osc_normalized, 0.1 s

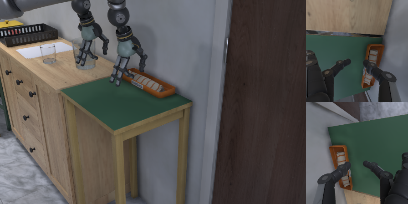R 586 -163 142, 30 0 -95, -95 -2 -30, 29, tips 0 -24 145, 23 102 129, 0 23 147, -23 101 131. L 579 118 143, 30 0 -95, 95 2 30, 29, tips 0 24 145, 23 -101 131, 0 -23 147, -23 -102 129. Base. Camera -82 -1157 589, 54 72 -44, 80 -60 0

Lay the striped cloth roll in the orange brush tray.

done
